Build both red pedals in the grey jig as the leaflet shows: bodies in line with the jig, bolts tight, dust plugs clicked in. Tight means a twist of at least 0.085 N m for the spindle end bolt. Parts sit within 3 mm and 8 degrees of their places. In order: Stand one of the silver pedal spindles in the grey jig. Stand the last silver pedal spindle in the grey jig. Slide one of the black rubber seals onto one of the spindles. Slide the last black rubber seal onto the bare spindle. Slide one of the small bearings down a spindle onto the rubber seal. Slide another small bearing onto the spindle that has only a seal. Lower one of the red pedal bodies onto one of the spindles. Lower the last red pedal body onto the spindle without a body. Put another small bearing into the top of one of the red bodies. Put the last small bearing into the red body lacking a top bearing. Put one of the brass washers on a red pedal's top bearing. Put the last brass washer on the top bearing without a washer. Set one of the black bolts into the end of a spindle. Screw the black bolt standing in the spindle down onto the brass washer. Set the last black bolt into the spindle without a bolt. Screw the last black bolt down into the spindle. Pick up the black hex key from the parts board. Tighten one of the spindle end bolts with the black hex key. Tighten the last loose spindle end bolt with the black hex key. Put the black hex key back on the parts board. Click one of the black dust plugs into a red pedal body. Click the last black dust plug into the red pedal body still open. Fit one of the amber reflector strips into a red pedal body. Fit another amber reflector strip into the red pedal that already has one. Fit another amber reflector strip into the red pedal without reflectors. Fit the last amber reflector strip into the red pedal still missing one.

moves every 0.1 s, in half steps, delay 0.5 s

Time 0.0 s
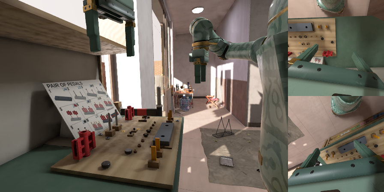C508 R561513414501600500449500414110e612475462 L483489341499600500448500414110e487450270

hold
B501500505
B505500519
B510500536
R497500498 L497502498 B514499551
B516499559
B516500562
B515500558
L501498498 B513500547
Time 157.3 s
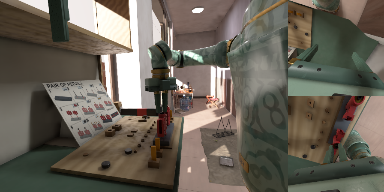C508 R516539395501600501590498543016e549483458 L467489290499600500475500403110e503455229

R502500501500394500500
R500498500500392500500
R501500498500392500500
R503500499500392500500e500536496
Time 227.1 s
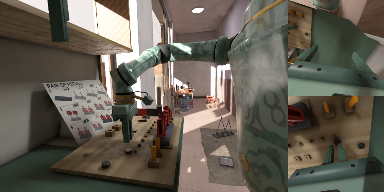C508 R485559377502600501473502404014e523478431 L467489290499600500476500403110e503454229

R503494502500496500524
R504490500500490500500
R508490498500484500500
R510494499500482500500
R507502500502486501500
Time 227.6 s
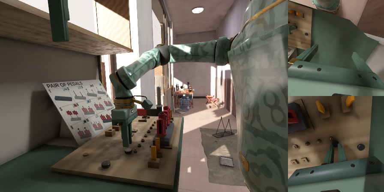C508 R484561376502600501472501404014e522480430 L467489290499600500475500403110e503454229

R506510499502492501500
hold
hold
hold
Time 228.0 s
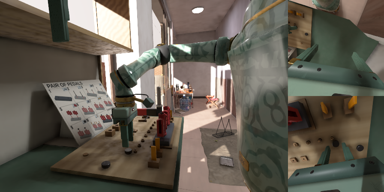C508 R485560376502600501479501402038e522479430 L467489290499600500476500403110e503454229

R499504502500506500500
R495508504498514499500
R493514503498518499500
R492518502500518500500
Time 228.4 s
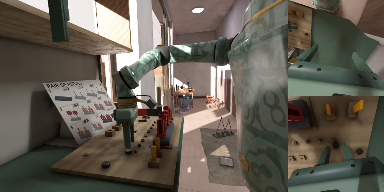C508 R486561376501600501486502401038e522480431 L467489290499600500476500403110e503454229

R496522500
R500524500500504500500
R502516501
hold
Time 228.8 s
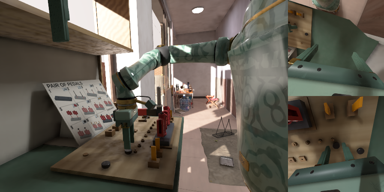C508 R486562376502600501481501402038e522481431 L467489290499600500475500403110e503454229

hold
R500500500500500500462
R500500500
hold
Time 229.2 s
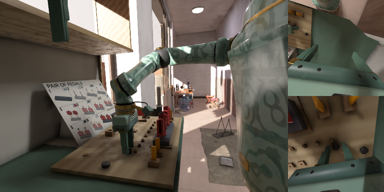C508 R485567376502600501473502404038e521483429 L467489290499600500476500403110e503454229

hold
hold
R502492501
R504482505
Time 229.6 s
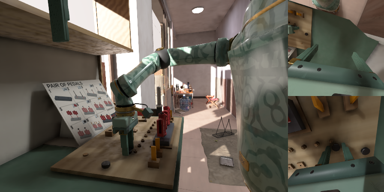C508 R484568376502600501472501404025e521484429 L467489290499600500475500403110e503454229

R518466521
R532452539
R543446555
R551446565
R555448570
R557450571
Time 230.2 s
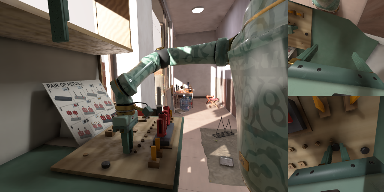C508 R485566377502600501472501404025e522483430 L467489290499600500475500403110e503454229

R559452572
R558454574
R559454575503500499500
R559456575
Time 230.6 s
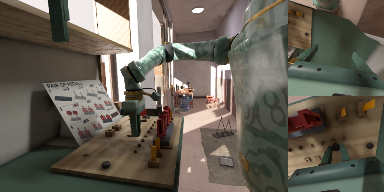C508 R493555387501600500472501404025e531475442 L467489290499600500475500403110e503454229

R559460575
R559466575
R554476569
R547486557
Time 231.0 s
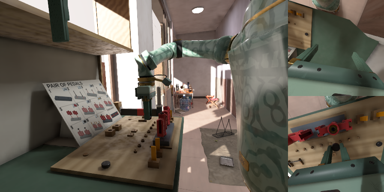C508 R505545402501600500472500404025e548470456 L467489290499600500475500403110e503454229

R530502535
R513514517
R503512507
R502504501
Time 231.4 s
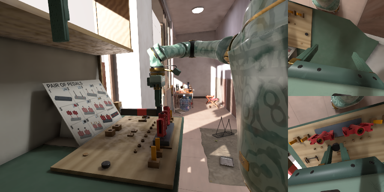C508 R518536418501600500472500404025e570470465 L467489290499600500475500403110e503454229

hold
hold
R505506496
R511512493
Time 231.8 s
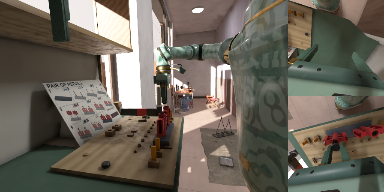C508 R524536426502600500473500404025e581474468 L467489290499600500476500403110e503454229

R510510495
R504508498498500499500
R500506500
R500506500
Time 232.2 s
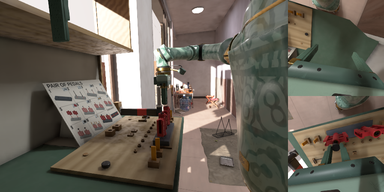C508 R524537426502600500473501404025e581475468 L467489290499600500475500403110e503454229

R500506500
hold
R502504501
hold
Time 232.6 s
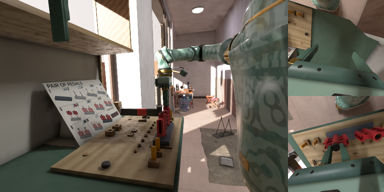C508 R526539425502600500473500404025e582476468 L467489290499600500475500403110e503454229

R500498500
R500494500
R500492500
hold
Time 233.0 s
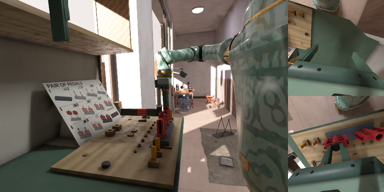C508 R526540425502600499472500404025e582476468 L467489290499600500475500403110e503454229

hold
hold
R500502500
R500504500
hold
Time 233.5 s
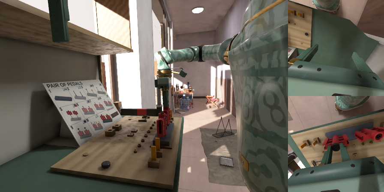C508 R526539425503600499473500404025e582476468 L467489290499600500475500403110e503454229

hold
R502500501502500501514
R502500501502500501513
hold
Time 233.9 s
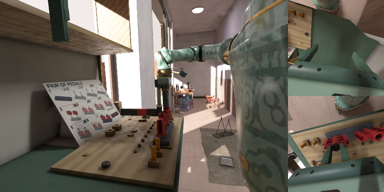C508 R526540425503600499473500404025e582476468 L467489290499600500475500403110e503454229

hold
R501496498
R499484497
R495474492
R478476472
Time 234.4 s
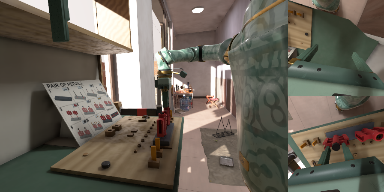C508 R526540426502600500473500404038e582476468 L467489290499600500475500403110e503454229

R459486448
R443500429e404460473
R435510419
R433514415
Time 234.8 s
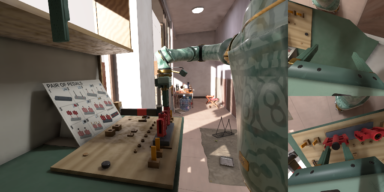C508 R525538425502600500473501404038e582475468 L467489290499600500475500403110e503454229

R431518414
R431522414
R433524415
R433524415
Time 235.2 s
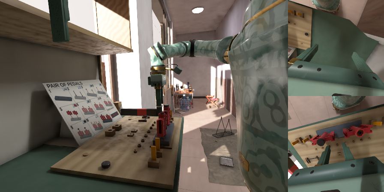C508 R516536414503600501472501404038e568469464 L467489290499600500476500403110e503454229

R433528415
R433530418
R433530418
R433534418
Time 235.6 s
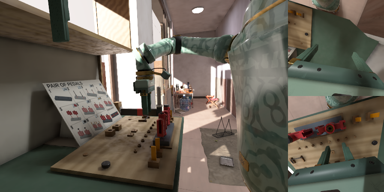C508 R501541396503600502472502404038e544466451 L467489290499600500475500403110e503454229

R437538420
R441542425
R446542436
R463540458
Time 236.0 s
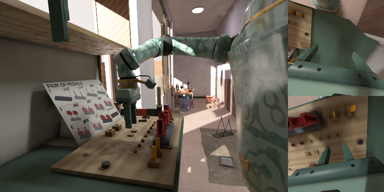C508 R486547378503600502472503404038e527469434 L467489290499600500475500403110e503454229

R484532481
R495518497
hold
R500500500
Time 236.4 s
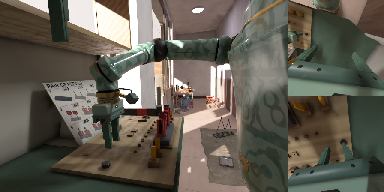C508 R473555362503600502472503404038e515477415 L467489290499600500476500403110e503454229

hold
R500502500
R500514500
R500526500
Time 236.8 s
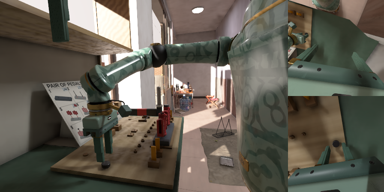C508 R469561357502600502472502404038e513483407 L467489290499600500475500403110e503454229

R500528500499498502500
R502524501
R502514501
hold
hold
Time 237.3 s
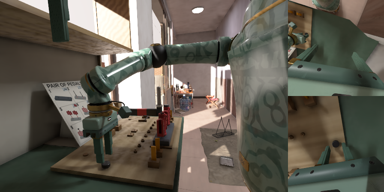C508 R469563357502600502472502404038e513484407 L467489290499600500476500403110e503454229

hold
R502498501500500500462
hold
hold
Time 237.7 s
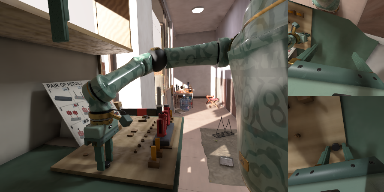C508 R469568357501600501473501404038e513487407 L467489290499600500475500403110e503454229

R501500498
R503492502
R508478505
R522462518
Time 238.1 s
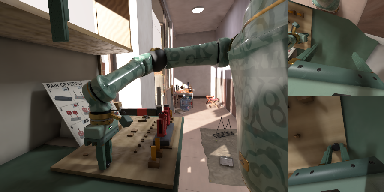C508 R469568358501600501473501404025e513487407 L467489290499600500476500403110e503454229

R542448535
R559440549
R567440556
R570444558
R572446559
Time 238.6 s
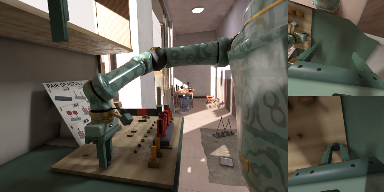C508 R470566358501600501473501404025e513486409 L467489290499600500475500403110e503454229

R573448560
R575450561
R575454561
R576456564
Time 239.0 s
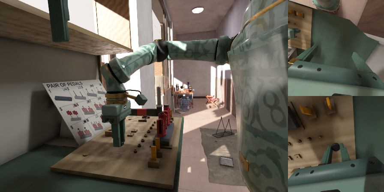C508 R481554367500600501473501404025e519475423 L467489290499600500475500403110e503454229

R573464560
R566474553
R548490540
R526508523
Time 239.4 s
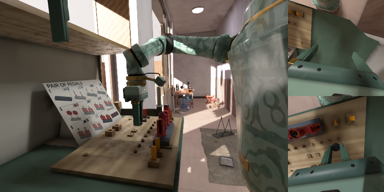C508 R496543380500600500473500404025e531466439 L467489290499600500475500403110e503454229

R511514509
R503508502501502498500
hold
hold
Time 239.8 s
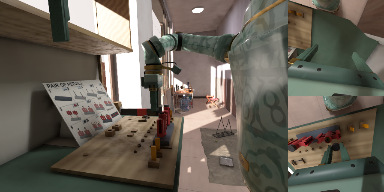C508 R511535392500600500473500404025e547462452 L467489290499600500475500403110e503454229

hold
R507504497
R514510497
R511510497
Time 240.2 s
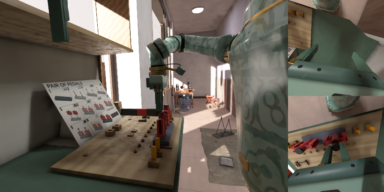C508 R515537395502600501472501404025e550463454 L467489290499600500476500403110e503454229

R506508499
R501508498
R500506500
R502506501
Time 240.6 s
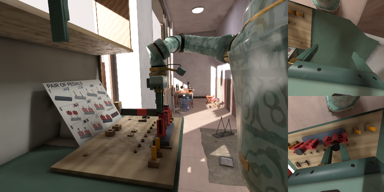C508 R516538395502600501472501404025e550463454 L467489290499600500475500403110e503454229

hold
R503504499
R501502498
R500498500
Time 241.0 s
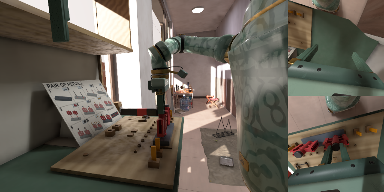C508 R516540395502600501472501404025e549464454 L467489290499600500475500403110e503454229

R500494500
R501492498
hold
hold
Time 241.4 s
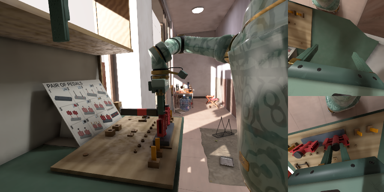C508 R517540395502600501472501404025e549464454 L467489290499600500475500403110e503454229

hold
R500500500
R501504498
hold
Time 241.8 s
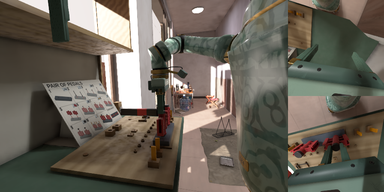C508 R517539395502600501472501404025e549464454 L467489290499600500475500403110e503454229

R501500498
hold
hold
R500498500497500501514
R500498500497500501509
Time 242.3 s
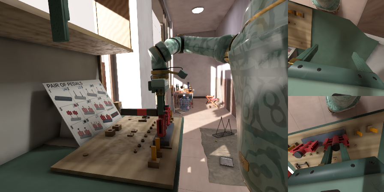C508 R517540395502600501472502404025e549464454 L467489290499600500475500403110e503454229

R501500498
hold
R502492501
R502480501
R507472516
R514470542
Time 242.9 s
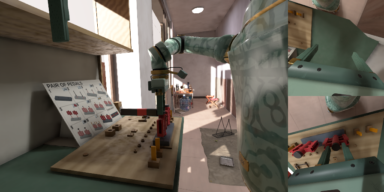C508 R516540395502600500472501404034e549465455 L467489290499600500475500403110e503454229

R521476568
R528484588
R531494597501502498500
R531500597
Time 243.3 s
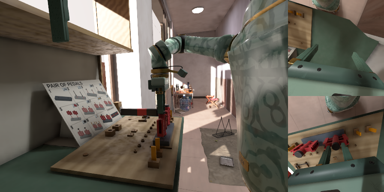C508 R517538395502600500472500404034e550464455 L467489290499600500475500403110e503454229

R531506597503502499500
R533512598
R533520598503502499500
R530528596
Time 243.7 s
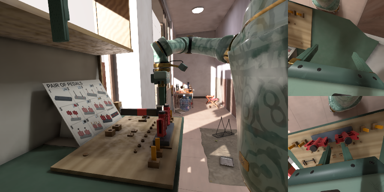C508 R520533408501600499472499404034e565466462 L467489290499600500475500403110e503454229

R528542588501502498500
R524556574
R518558551503502499500
R509548527
